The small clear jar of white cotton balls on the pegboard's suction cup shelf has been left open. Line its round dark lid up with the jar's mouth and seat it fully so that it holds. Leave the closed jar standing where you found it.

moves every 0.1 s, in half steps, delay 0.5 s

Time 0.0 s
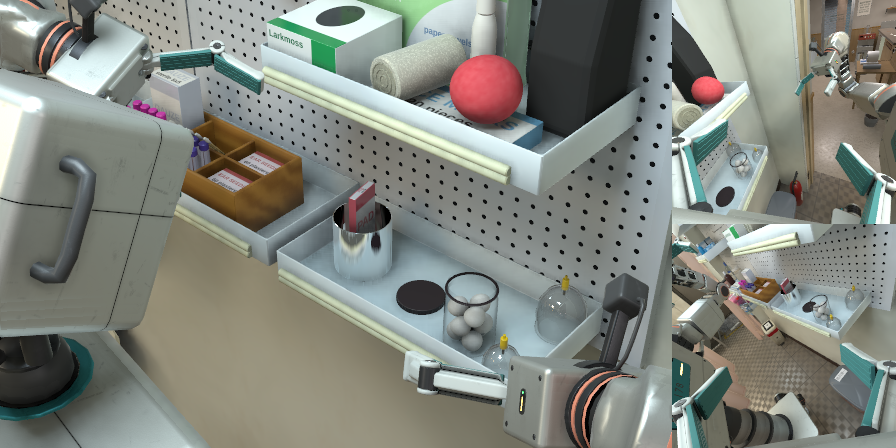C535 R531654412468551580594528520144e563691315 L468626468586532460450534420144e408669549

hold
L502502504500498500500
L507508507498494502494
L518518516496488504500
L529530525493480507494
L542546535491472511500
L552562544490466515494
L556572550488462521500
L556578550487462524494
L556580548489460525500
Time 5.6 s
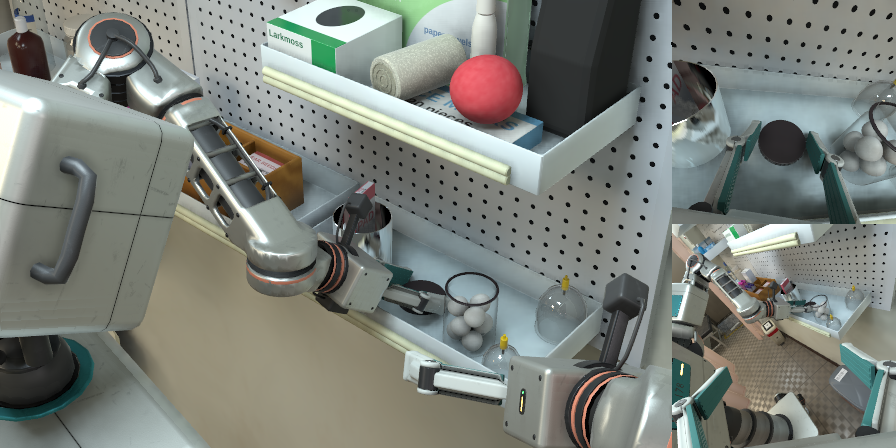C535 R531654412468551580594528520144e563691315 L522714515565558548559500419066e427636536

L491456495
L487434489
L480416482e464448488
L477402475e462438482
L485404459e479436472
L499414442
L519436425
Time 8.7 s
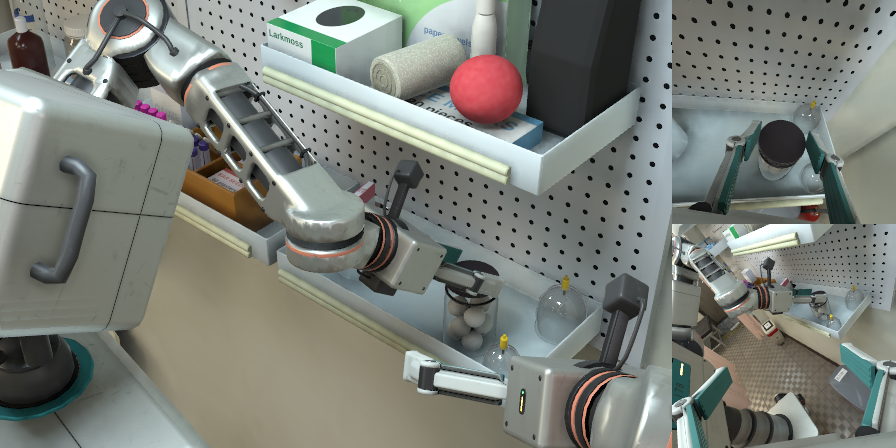C535 R531654412468551580594528520144e563691315 L536689493565559548559500419066e439620518

L500514500
L500518500
L500524500
hold
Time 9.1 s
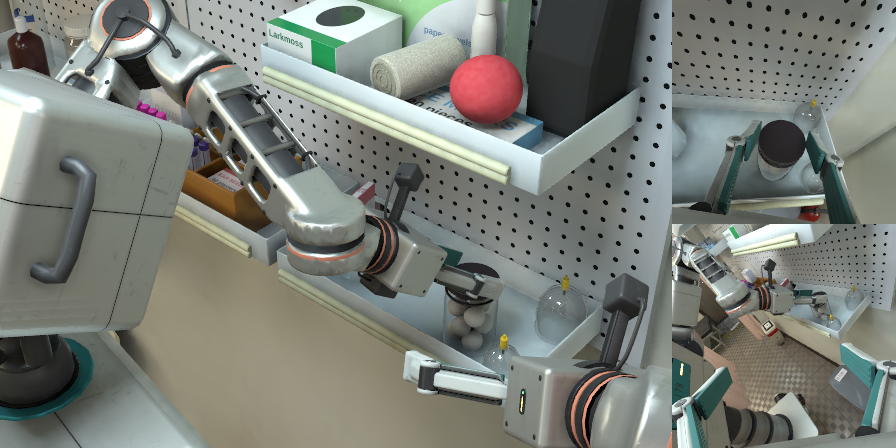C535 R531654412468551580594528520144e563691315 L537690493565559548559500419066e440621518

hold
L500512502
L500502502
L500490502
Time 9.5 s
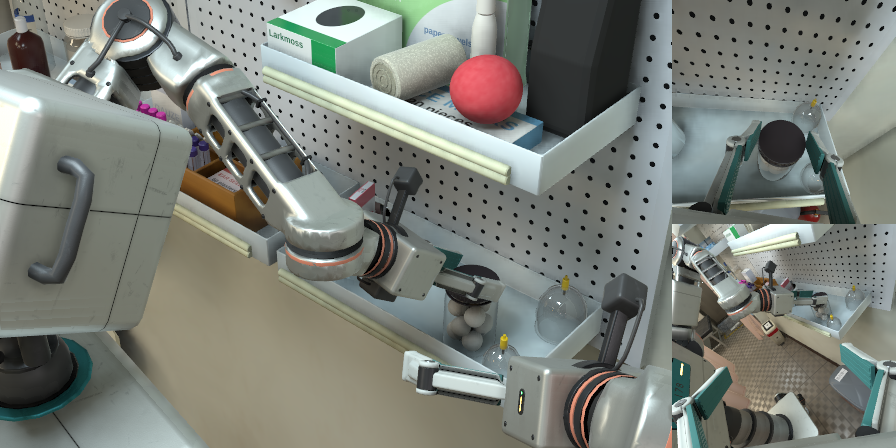C535 R531654411468551580594528520144e563691315 L536690492566557548559500419066e440621518

L500480500
L500478500
hold
L500494500
hold
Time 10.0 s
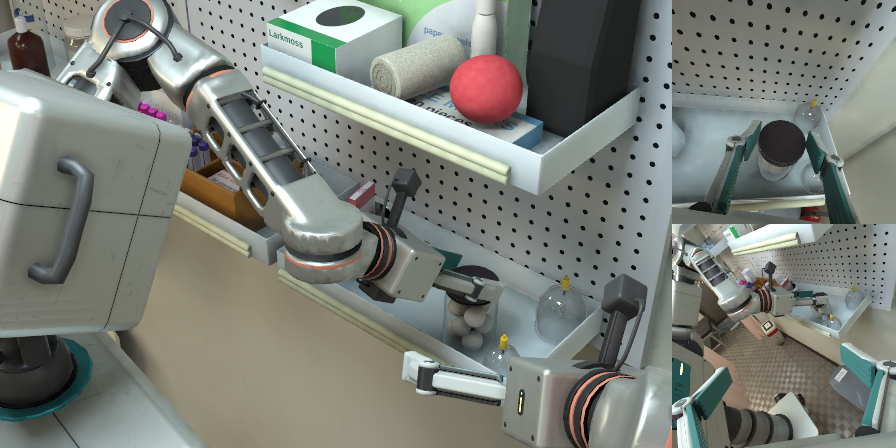C535 R531654411468551580594528520144e563691315 L536690493566558548559500419066e440621519

hold
hold
L500510500
L500520500
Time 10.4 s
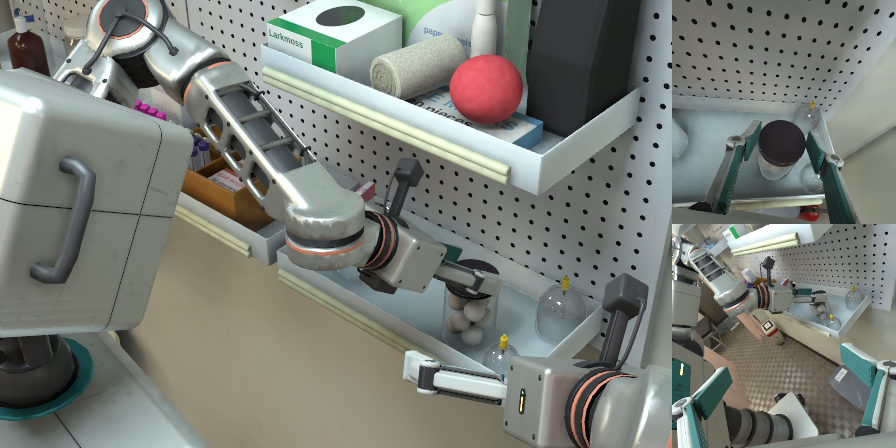C535 R531654411468551580594528520144e563691315 L536688493565559548559500419066e439620518

L500522500
L500514500500500500522
hold
hold
L500502500
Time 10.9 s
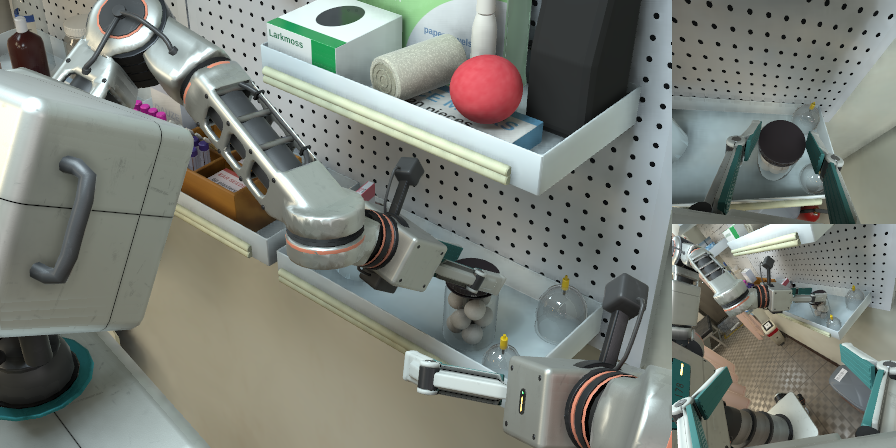C535 R531654411468551580594528520144e563691315 L537688493565559548559500419066e439621519

hold
L493500495
L484498488
L469494477e493480489
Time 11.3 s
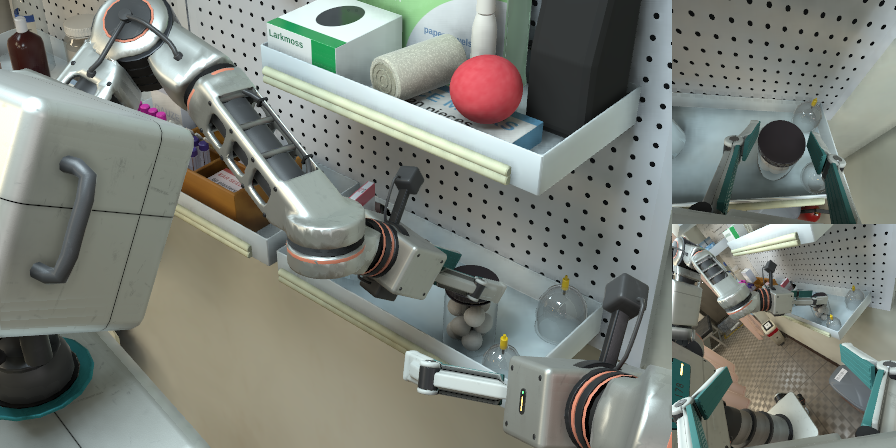C535 R531654411468551580594528520144e563691315 L537691493565558548559500419088e440622519

L454490467
L438486455497500506500
L427484446493500511500
L427482446489500513500
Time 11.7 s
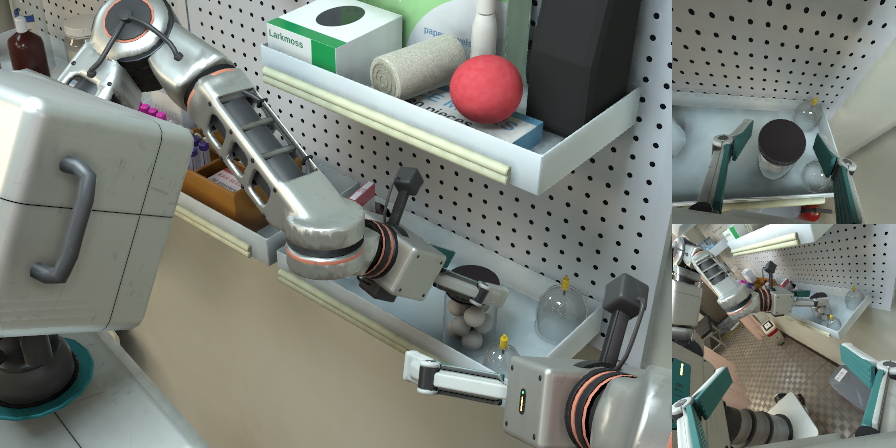C535 R531654412468551580594528520144e563691315 L536691492565559548559500419089e440621519

L434484451490500515500
L452486465491500511500
L467492476493498509500
hold
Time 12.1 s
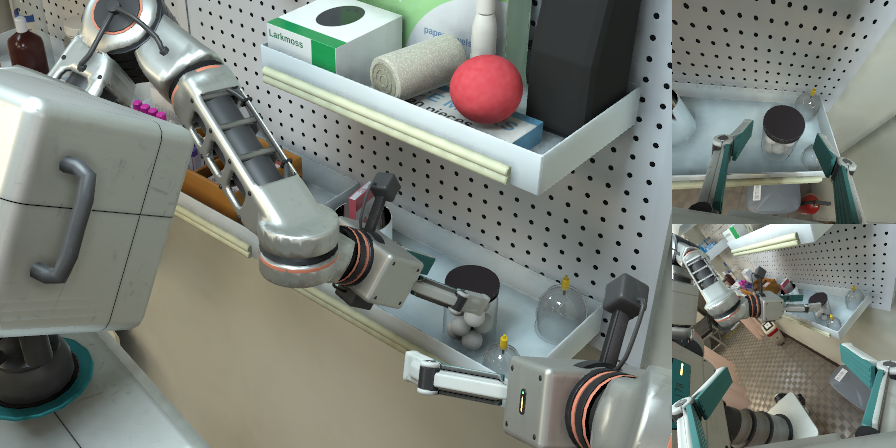C535 R531654411468551580594528520144e563691315 L526689485564561547559500419089e437617517

L493498495
L498500498500500502500
hold
L500500500
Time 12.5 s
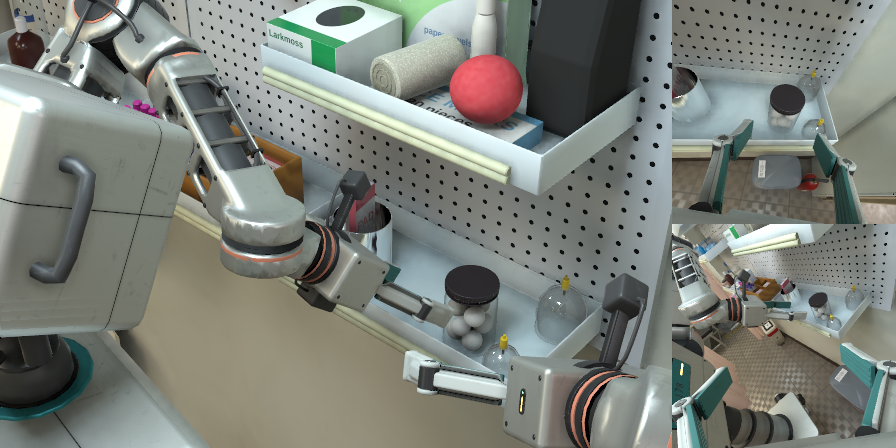C535 R531654411468551580594528520144e563691315 L517686478560567544559500419089e434614516

hold
hold
hold
hold
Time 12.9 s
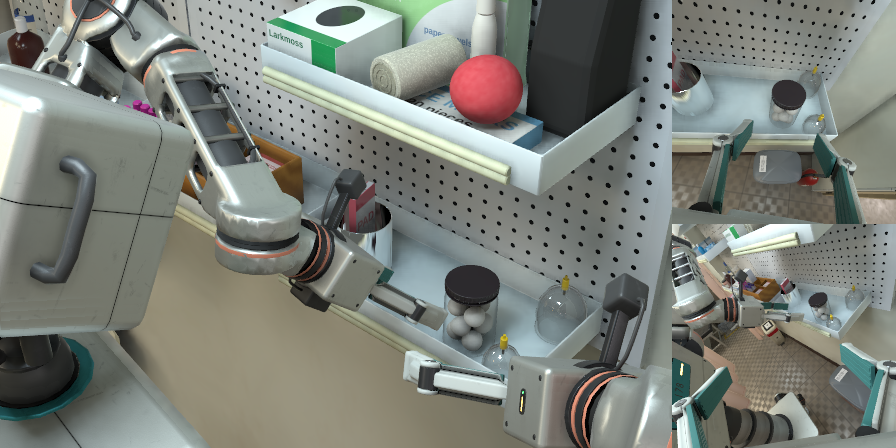C535 R531654412468551580594528520144e563691315 L516686478559568543559500419089e434614516

hold
hold
hold
hold
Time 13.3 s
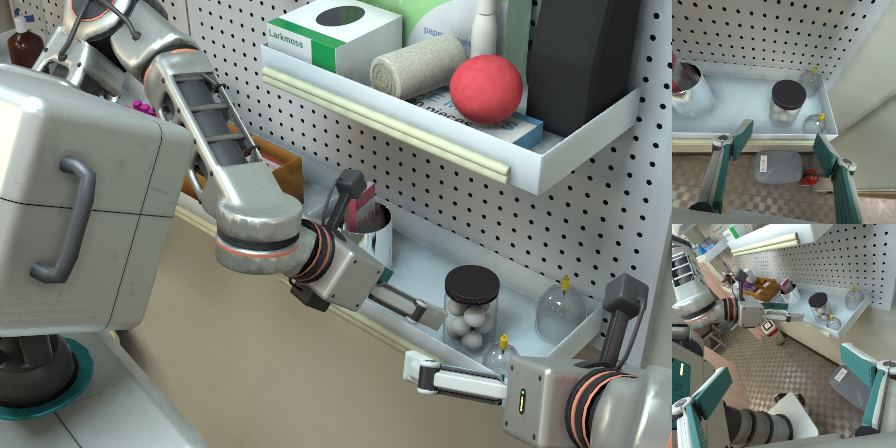C535 R531654412468551580594528520144e563691315 L516686478559568543559500419089e434614516

hold
hold
hold
hold
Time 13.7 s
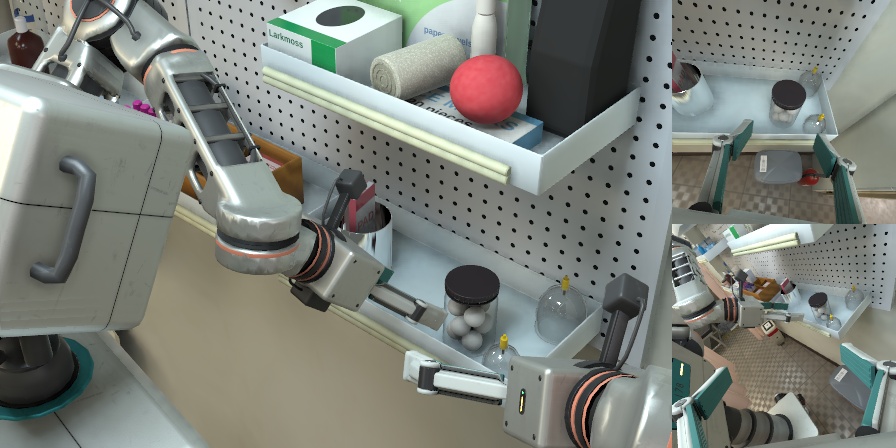C535 R531654412468551580594528520144e563691315 L516686478559568543559500419089e434614516

done
